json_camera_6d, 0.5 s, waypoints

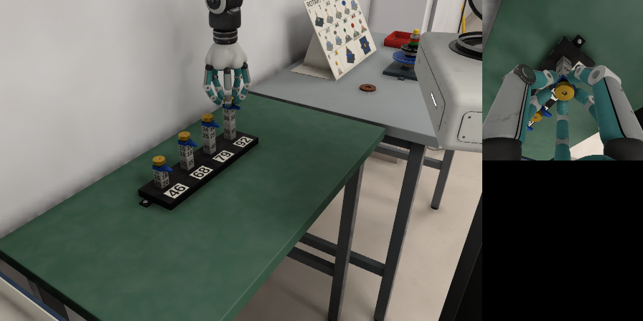R -36 -165 1141, 2 85 53, 64 39 -65, 34, tips 0 -24 146, 23 -8 146, 15 20 147, -15 20 147, -23 -8 147. Base. Camera 599, -2 -85 -53
{"arm": {"position": [-0.036, -0.165, 1.141], "rotation": [0.764, -0.350, 0.542, 0.645, 0.395, -0.654], "gripper": 0.034, "thumb": [0.000, -0.024, 0.146], "index": [0.023, -0.008, 0.146], "middle": [0.015, 0.020, 0.147], "ring": [-0.015, 0.020, 0.147], "little": [-0.023, -0.008, 0.147]}, "base": [0.000, 0.000, 0.000]}

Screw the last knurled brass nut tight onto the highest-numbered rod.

{"arm": {"position": [-0.035, -0.165, 1.141], "rotation": [0.771, -0.344, 0.536, 0.637, 0.399, -0.660], "gripper": 0.024, "thumb": [0.000, -0.018, 0.146], "index": [0.018, -0.006, 0.146], "middle": [0.013, 0.018, 0.147], "ring": [-0.012, 0.017, 0.147], "little": [-0.017, -0.005, 0.147]}, "base": [0.000, 0.000, 0.000]}
